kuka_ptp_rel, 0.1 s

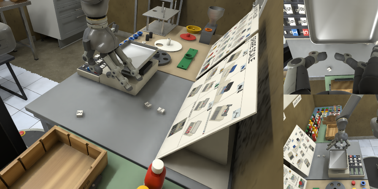R joints -37 25 -5 117 -4 41 16, 467 267 88, 3 5 -100, 100 1 4, 20, tips 0 -23 158, 30 125 157, 0 21 160, -30 123 159. Torso joints 768. Camera 847 -178 470, -35 69 -63, 86 50 7

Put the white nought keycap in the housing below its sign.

PTP_REL {A1 3.18, A2 2.20, A3 2.37, A4 -4.13, A5 -1.91, A6 2.68, A7 -9.84}
GRIP(20.0)
